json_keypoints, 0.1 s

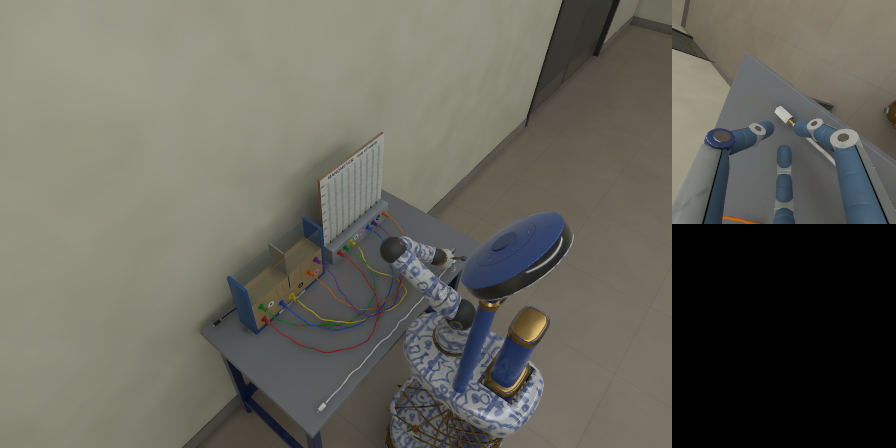R 296 -360 59, 1 -67 -74, -1 74 -67, 27, tips 0 -22 147, 19 11 147, -18 11 147. Base. Camera -269 986 1768, 47 -50 -72, -75 -66 -3
{"arm": {"points": [294.9, -279.7, 148.3, 295.8, -377.6, 75.1, 295.5, -342.7, 43.5], "thumb": [0.0, -21.6, 146.6], "index": [18.7, 10.8, 146.7], "middle": [-18.4, 11.1, 146.6]}, "base": [0.0, 0.0, 0.000]}

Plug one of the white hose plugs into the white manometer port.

{"arm": {"points": [296.4, -297.3, 127.2, 297.2, -395.3, 53.9, 296.9, -360.3, 22.3], "index": [18.7, 10.7, 146.7], "middle": [-18.7, 11.3, 146.5]}, "base": [0.1, 0.0, 0.000]}
